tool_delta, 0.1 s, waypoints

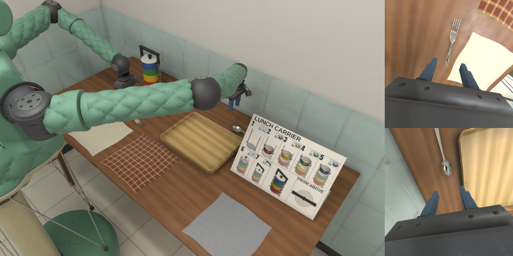R 213 996 1250, -1 100 -1, -65 -1 -76, 50. L -360 1000 1337, -1 100 0, -55 0 -84, 55. Base. Camera 1931, 0 68 74, 100 1 0

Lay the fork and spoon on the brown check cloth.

R539499516500499503500 L514505523500501506497 B500500500
